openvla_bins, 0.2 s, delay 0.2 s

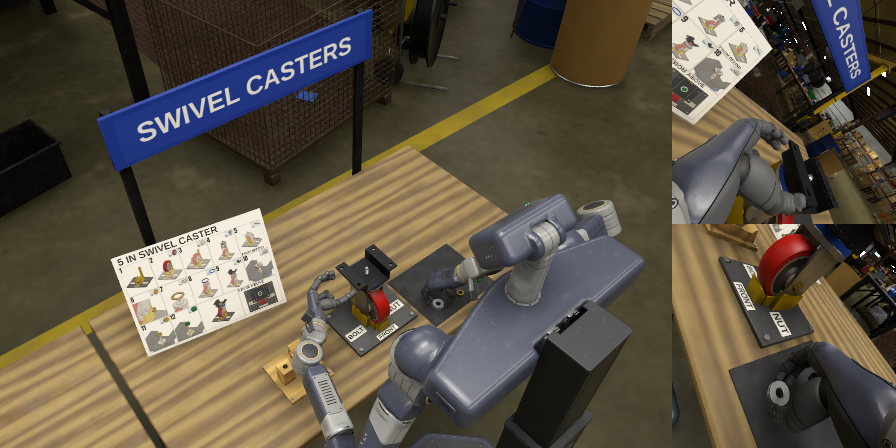R 301 232 1797, 1 70 72, -96 -19 20, 30, tips 15 21 124, 24 66 125, 6 67 125, -10 40 66, -22 39 59. L 13 161 1610, 76 -47 45, 65 47 -60, 70, tips 15 -4 124, 24 -89 126, 7 -89 125, -10 -40 66, -21 -39 59. Base. Camera 1472, -1 -70 -72

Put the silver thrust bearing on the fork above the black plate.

128 123 123 128 128 128 34 128 129 128 128 126 127 128 127 127 128 128 126 128 128 127 128 128 128 128 128 128 185 128 128 128 128 128 128 128 128 128 128 128 128 128 128 128 128 128 128
